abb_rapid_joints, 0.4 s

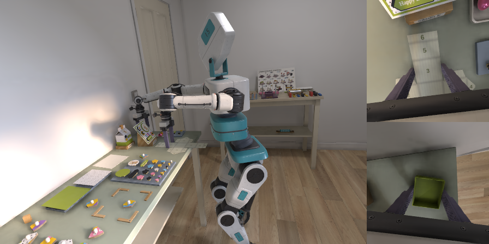R joints 91 27 -102 41 -81 84 -131, 629 -316 871, 0 0 -100, -58 -81 0, 75. L joints 97 2 -105 87 -82 76 64, 413 -55 862, 0 0 -100, -33 -94 0, 74. Torso joints 332. Base. Camera 267 1195 1377, 3 -96 -29, -99 1 -12
T_ROB_R: MoveAbsJ [91.4,27.2,-101.7,41.1,-80.9,83.9,-131.1], vmax, fine, tool0;
T_ROB_R: g_MoveTo 74.6;
T_ROB_L: MoveAbsJ [97.4,1.9,-105.0,86.9,-81.6,75.8,64.0], vmax, fine, tool0;
T_ROB_L: g_MoveTo 74.4;
Set_torso [332.2];
Set_base [0.0,0.0,0.0];

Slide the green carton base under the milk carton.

T_ROB_R: MoveAbsJ [93.8,27.9,-101.4,42.6,-80.8,86.1,-130.1], vmax, fine, tool0;
T_ROB_R: g_MoveTo 71.7;
T_ROB_L: MoveAbsJ [97.9,2.1,-104.6,87.3,-81.2,76.2,64.0], vmax, fine, tool0;
T_ROB_L: g_MoveTo 70.0;
